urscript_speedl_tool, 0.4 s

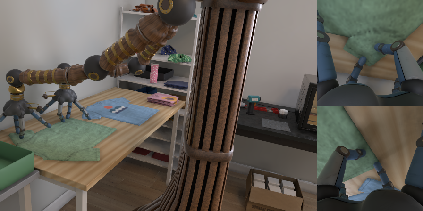R -488 628 1503, 0 100 0, 11 0 99, 39, tips 0 -29 179, 146 0 157, 0 29 179, -146 0 157. L -633 627 1255, 0 100 0, 61 0 -79, 40, tips 0 30 179, 143 0 161, 0 -30 179, -146 0 157. Base. Camera 1427, 3 32 95, 100 -9 0

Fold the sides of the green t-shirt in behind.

speedl(in_tool([0.001, -0.011, 0.000, 0.00, 0.00, 0.00]), a=5) # right
rq_move(246) # right
set_thumb([0.000, 0.041, -0.019]) # right
set_index([-0.019, 0.000, 0.015]) # right
set_middle([0.000, -0.062, -0.033]) # right
set_ring([0.016, 0.000, 0.012]) # right
speedl(in_tool([0.001, 0.010, 0.003, 0.00, 0.00, 0.00]), a=5) # left
rq_move(247) # left
set_thumb([0.000, -0.045, -0.022]) # left
set_index([-0.018, 0.000, 0.016]) # left
set_middle([0.000, 0.064, -0.034]) # left
set_ring([0.019, 0.000, 0.016]) # left
set_base([0.000, 0.000, 0.000])
